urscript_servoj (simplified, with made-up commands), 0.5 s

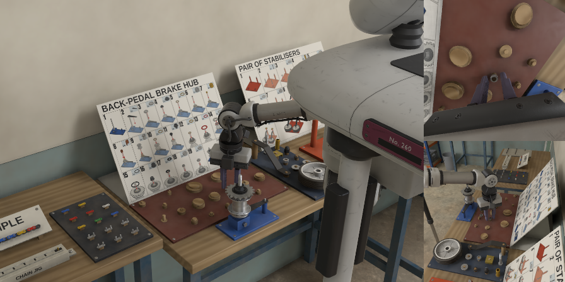R joints 55 92 -104 98 -90 76 92, 755 -65 25, 0 0 -100, -76 -65 0, 27. Torso joints 660. Camera -443 791 948, 74 -49 -47, -55 -84 1
servoj([0.9600, 1.6078, -1.8171, 1.7102, -1.5697, 1.3253, 1.6098])
rq_move(193)
set_torso([0.660])

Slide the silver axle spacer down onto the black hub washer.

servoj([0.9598, 1.6063, -1.8190, 1.7097, -1.5721, 1.3227, 1.6102])
rq_move(232)
